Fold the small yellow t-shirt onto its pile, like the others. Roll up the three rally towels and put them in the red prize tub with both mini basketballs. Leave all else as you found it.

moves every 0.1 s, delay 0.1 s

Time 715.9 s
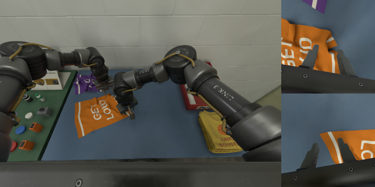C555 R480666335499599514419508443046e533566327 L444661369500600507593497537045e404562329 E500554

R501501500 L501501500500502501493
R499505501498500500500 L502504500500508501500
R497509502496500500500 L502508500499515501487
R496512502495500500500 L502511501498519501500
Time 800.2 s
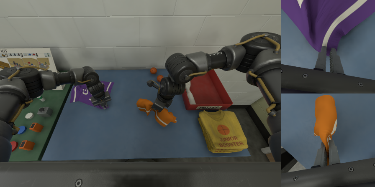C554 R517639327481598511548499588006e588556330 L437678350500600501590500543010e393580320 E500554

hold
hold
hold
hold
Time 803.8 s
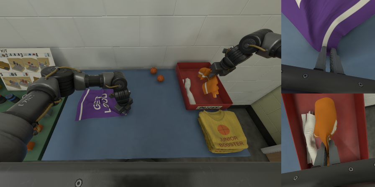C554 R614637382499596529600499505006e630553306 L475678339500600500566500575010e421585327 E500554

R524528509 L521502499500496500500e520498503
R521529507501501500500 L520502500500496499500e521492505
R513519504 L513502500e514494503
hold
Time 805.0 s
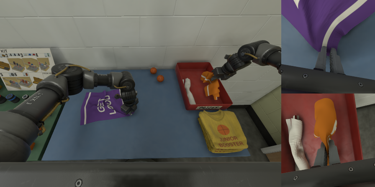C554 R622647385499596530600500503006e628559308 L482678339500600500562500578010e429583328 E500554

hold
hold
hold
hold
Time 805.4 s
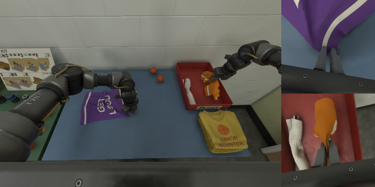C554 R622647385499596530600500503006e627559308 L482678339500600500562500578010e428583328 E500554

hold
hold
hold
hold
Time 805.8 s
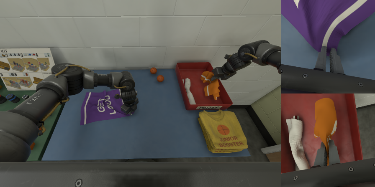C554 R622647385499596530600500503006e628559308 L482678339500600500562500578010e428583328 E500554

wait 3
R504506502
R508513503
R509517503
R507516503
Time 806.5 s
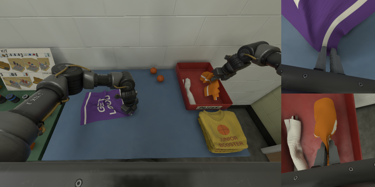C554 R624651386499596529600500503006e626562309 L482678339500600500562500578010e429583328 E500554

R505515502
R503514502
R499513502
R496514501
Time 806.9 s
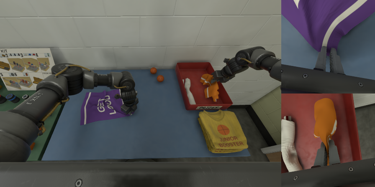C554 R626656387499596530600500503006e624566310 L482678339500600500562500578010e428583328 E500554

R492513501499501500500
R490512501
R486512501
R485512500
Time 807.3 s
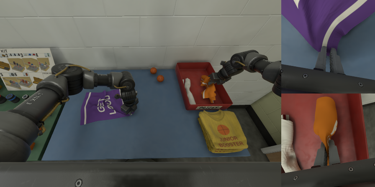C554 R623662387499596529600500502006e621569312 L482678339500600500562500578010e428583328 E500554

R484512500499500500500
R485512500
R484512500499500500500
R483512499499500500500
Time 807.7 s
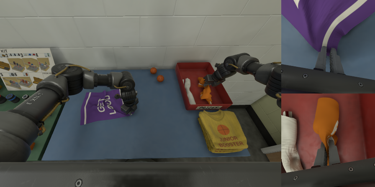C554 R617667387499596528600500502006e618572313 L482678339500600500562500578010e428583328 E500554

R482512499
R481511500499500500500e490504506
R483510500
R485509500
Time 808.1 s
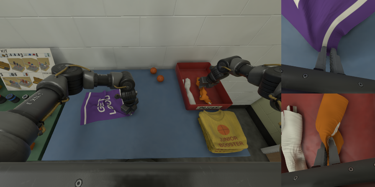C554 R609671387499596526600500502006e614574315 L482678339500600500562500578010e428583328 E500554

R488508500
R491506500
R494505500
R495505500
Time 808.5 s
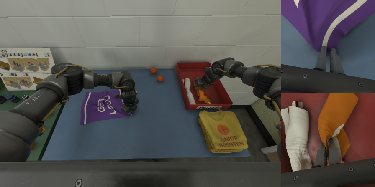C554 R605674387500596526600500502006e612576316 L482678339500600500562500578010e429583328 E500554

R497503500
hold
hold
hold
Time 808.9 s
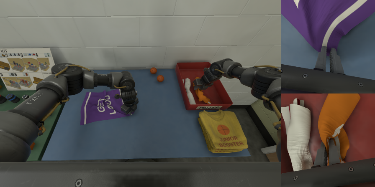C554 R604675387499596526600500502006e612577316 L482678339500600500562500578010e428583328 E500554

R504500500
R508500501
R511500501499500500500
R511500501
R511500501
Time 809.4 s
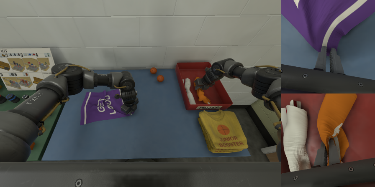C554 R607675387499597526600500502006e612577316 L482678339500600500562500578010e428583328 E500554

R510500501
R507500500
hold
hold
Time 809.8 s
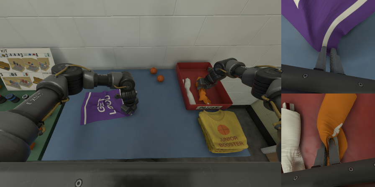C554 R611675387499597526600500502006e612577316 L482678339500600500562500578010e428583328 E500554

hold
hold
hold
R499501500
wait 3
R500500500500500500511
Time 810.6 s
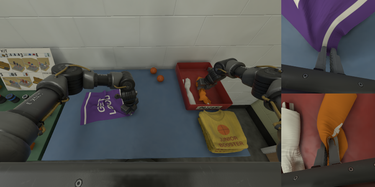C554 R610675387499597526600500502006e612577316 L482678339500600500562500578010e429583328 E500554

hold
hold
R500500500500500500497
hold
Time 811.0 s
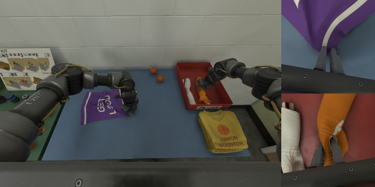C554 R610675387499597526600500502017e612577316 L482678339500600500562500578010e428583328 E500554

hold
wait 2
R500500501500500500519
hold
hold
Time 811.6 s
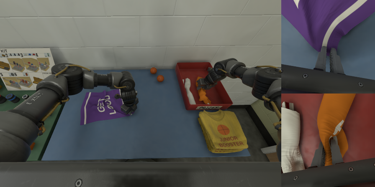C554 R611675387499597526600500502015e612577316 L482678339500600500562500578010e428583328 E500554

R500501500
R500500500500500500516
R500500500
hold
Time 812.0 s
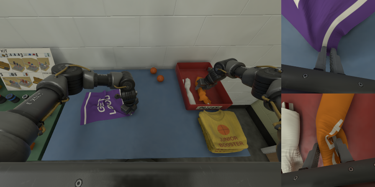C554 R611675387499597526600500502050e612577316 L482678339500600500562500578010e428583328 E500554

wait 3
R500499500
R500494499
R500487498
R501484497
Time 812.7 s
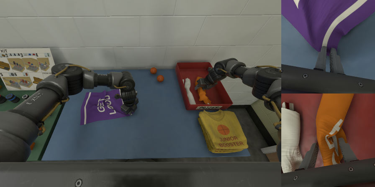C554 R610673387499597526600500502050e614575315 L482678339500600500562500578010e428583328 E500554

R501483496
R500484496
R500483496
R498478493500498500500e514482495
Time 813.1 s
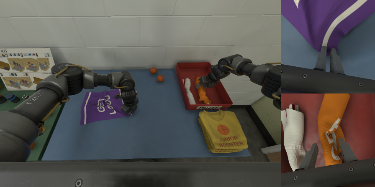C554 R611667385500597526600500502050e619571313 L482678339500600500562500578010e428583328 E500554

R498472490499497499500
R498469487499497499500
R497469487499497499500
R497469487499497500500
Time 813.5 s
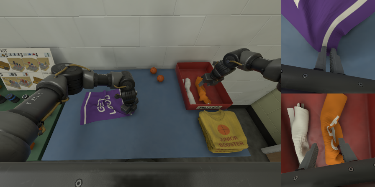C554 R610655381500597525600499506050e626562309 L482678339500600500562500578010e428583328 E500554

R497471488499497500500
R499481492499498500500
hold
hold
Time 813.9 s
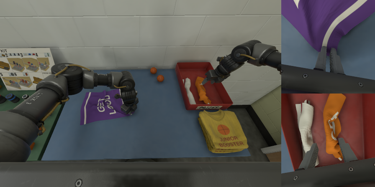C554 R609646377499597525600498509050e629557306 L482678339500600500562500578010e428583329 E500554

hold
hold
R502506509502505499503 L500496500500500500503
R505511518504509499506 L499489500500501500506
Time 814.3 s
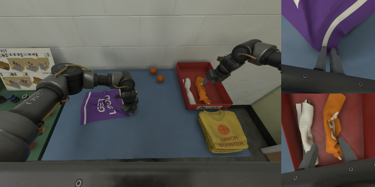C554 R609646377499597525600498509050e628558307 L482678339500600500562500578010e428583328 E500554

R506514523506512499500 L499485501
R507514524507513499503 L498484502500502500503e498483505
R507514523507512499500 L494485507500504500500
R508514522507512499503 L490486514501506500504
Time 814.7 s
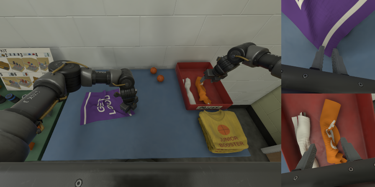C555 R612652386505595532600497492059e624563310 L481672339500600500564500577019e427577330 E500554

R507514522507512499500 L487489518501508500500
R506514523508512500503 L487489518501508500503
R506513524508511500500 L487488518501508500500
R507514523508511500503 L488488518502508500504
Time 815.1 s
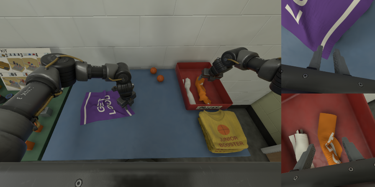C555 R615657395511591539597498476065e618569313 L477667346500600502572499570026e423572331 E500554

R507514523508511501500e481514509 L488489518502508500500
R507514522508511501500 L488489518501508501500
R505517517505508500500 L487493520501509501500
R504520511 L486498523502509501505
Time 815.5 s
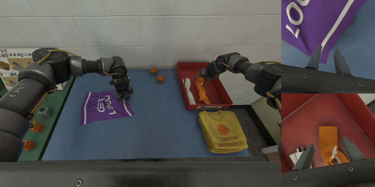C555 R618663404517587546592502461068e610576317 L472663354500600503579498561030e421568332 E500554

R503523507500502499500 L486501525503509500500
R503522506 L486501525503508500500
R501520504 L487501524503508500500
R501516503501500500488 L487501524503509501504
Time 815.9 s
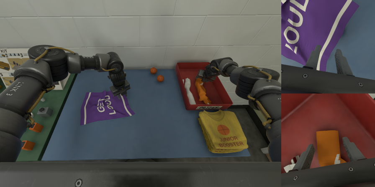C555 R619672407519587546591502459068e597584321 L466663363500600507586497551035e419567331 E500554

R501509501 L487501524503509501500
R501504500500500499476 L487501525503509501503
L487501524503508501500
R498500500500500500490 L487501524503509501500
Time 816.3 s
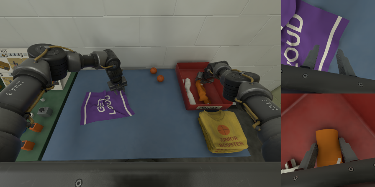C555 R619676408519587546591502459044e591588322 L461664373500599511592496540042e420566332 E500554

R499499500500500500490 L487501524502509501500
R499499501500499500497 L488500523502508501500
R497499501500496500500 L492500515502505501500
R494500501499492500500 L497500506501502501503
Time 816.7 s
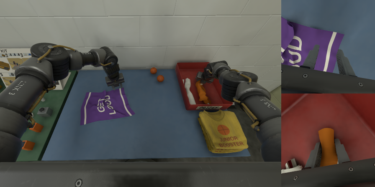C555 R619675408519587546592502460031e592587321 L456664383500599513596496529042e422566332 E500554

R492499501499489500500
R492499501499488499500
R493499501500488499500
R491500502500488499500
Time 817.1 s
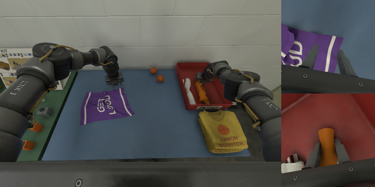C555 R616675409513587547596500474031e595586321 L456664383499599514596497528045e423566332 E500554

R492500502500488500500
R492500501500488500500
R492499501501488499500
R492499501501489499513
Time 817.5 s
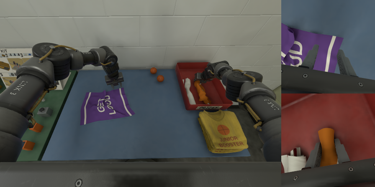C555 R613675409505587549600500490031e597586320 L456664383499599514596497528045e423566332 E500554

R495500501500493500500
R498500500500497500500
hold
hold
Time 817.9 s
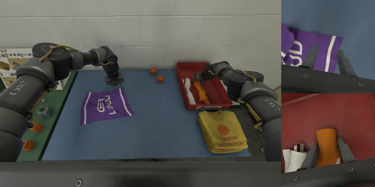C555 R611675409501587550600499499044e597586320 L456664383499599514596497528045e423566332 E500554

R500500500
hold
hold
hold
